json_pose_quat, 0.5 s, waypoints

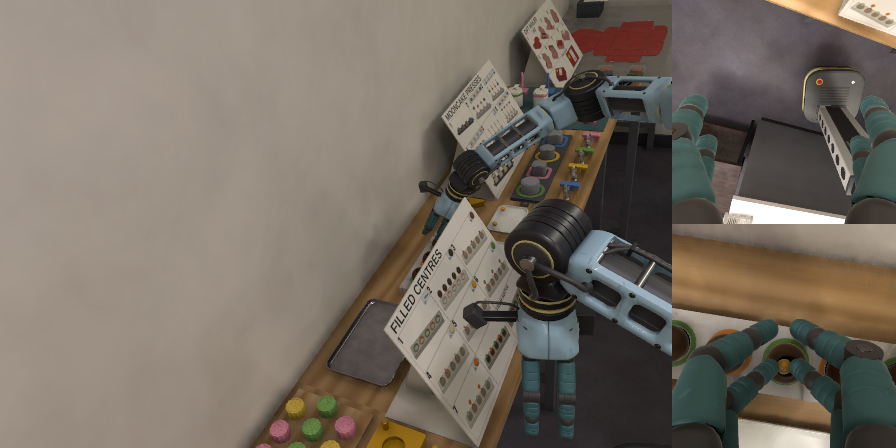R 628 -330 929, 50 -6 -87, -12 -99 0, 8, tips 19 -12 131, 19 12 131, -19 12 131, -19 -12 131. L 394 380 1225, 0 0 -100, 0 -100 0, 112, tips 19 66 131, 19 -66 131, -19 -66 131, -19 66 131. Base. Camera 427 865 1823, 30 -77 -56, -95 -23 -19
{"right": {"position": [0.628, -0.330, 0.929], "rotation": [0.017, 0.964, -0.059, 0.259], "gripper": 0.008, "thumb": [0.019, -0.012, 0.131], "index": [0.019, 0.012, 0.131], "middle": [-0.019, 0.012, 0.131], "ring": [-0.019, -0.012, 0.131]}, "left": {"position": [0.394, 0.380, 1.225], "rotation": [0.001, 1.000, 0.000, -0.001], "gripper": 0.112, "thumb": [0.019, 0.066, 0.131], "index": [0.019, -0.066, 0.131], "middle": [-0.019, -0.066, 0.131], "ring": [-0.019, 0.066, 0.131]}, "base": [0.000, 0.000, 0.000]}

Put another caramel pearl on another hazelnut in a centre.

{"right": {"position": [0.629, -0.330, 0.927], "gripper": 0.019, "thumb": [0.019, -0.018, 0.131], "index": [0.019, 0.018, 0.131], "middle": [-0.019, 0.014, 0.129], "ring": [-0.019, -0.014, 0.130]}}
